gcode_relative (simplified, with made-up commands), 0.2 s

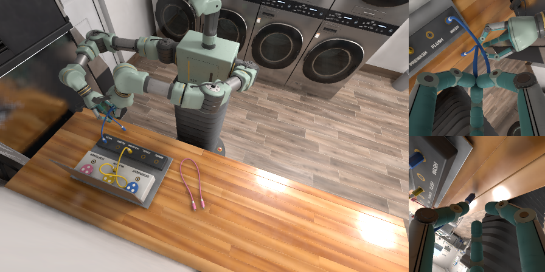R 417 -381 74, 11 60 -79, -97 -11 -22, 27, tips 0 -21 146, 19 11 146, -19 11 147. L 444 -269 237, -5 -49 -87, -9 -86 50, 3, tips 0 8 133, 9 -6 134, -8 -5 134. Base. Camera 832 208 866, -52 -11 -85, -32 94 8

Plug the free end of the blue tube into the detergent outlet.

T1 G91 G1 X1.8 Y17.4 Z-18.0 A1.9 B1.8 C-3.9 S27.4
T2 G91 G1 X0.0 Y0.0 Z0.0 A0.0 B0.0 C0.0 S0.0
